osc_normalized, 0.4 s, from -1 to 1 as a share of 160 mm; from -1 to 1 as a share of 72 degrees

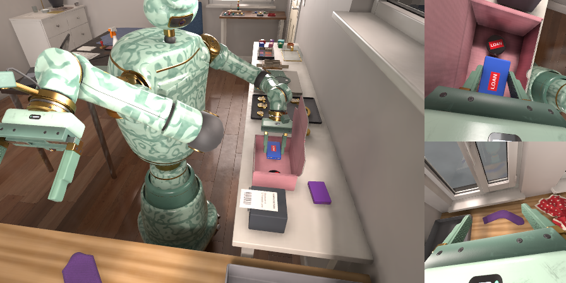R 262 -621 431, 31 -81 -50, -93 -37 2, 110. L 460 95 75, 14 -40 -91, -94 -34 0, 54. Base. Camera 644 -722 713, -39 70 -59, 88 48 -1

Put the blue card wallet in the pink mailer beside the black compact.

[0.000, 0.000, 0.000, 0.000, 0.000, 0.000, -1.00, 0.005, 0.003, -0.259, 0.000, 0.000, 0.000, 0.10, 0.000, 0.000, 0.000]
